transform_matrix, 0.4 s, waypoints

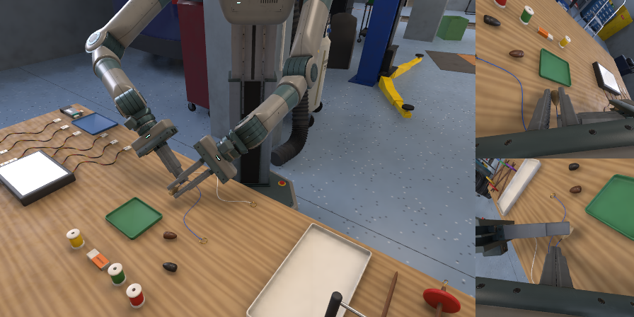R 656 -229 44, 43 56 -70, 5 -79 -60, 0. L 710 -239 48, 25 -79 -56, -36 -61 71, 17. Camera 1314 -65 575, -82 0 -57, -1 100 0
right matrix: 0.901 0.050 0.432 0.656 -0.225 -0.795 0.563 -0.229 0.371 -0.605 -0.705 0.044; gripper: 0.000
left matrix: 0.899 -0.358 0.253 0.710 -0.019 -0.610 -0.792 -0.239 0.438 0.707 -0.555 0.048; gripper: 0.017

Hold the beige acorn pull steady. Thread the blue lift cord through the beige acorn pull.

right matrix: 0.914 -0.072 0.398 0.665 -0.313 -0.751 0.582 -0.232 0.257 -0.657 -0.709 0.045
left gripper: 0.000
